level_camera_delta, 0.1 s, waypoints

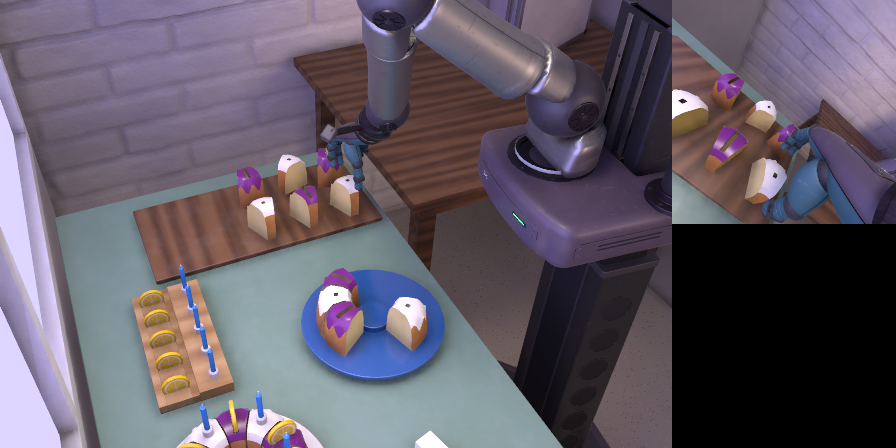R 20 844 1142, 0 100 1, -47 -1 88, 74, tips 15 2 125, 24 91 125, 6 92 125, -10 41 66, -21 39 60. Base. Camera 945, 0 65 76, 100 0 0

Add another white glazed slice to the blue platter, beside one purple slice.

R501508500500500500499t500500500i500500500m500500500r500500499l500500500 B500500500
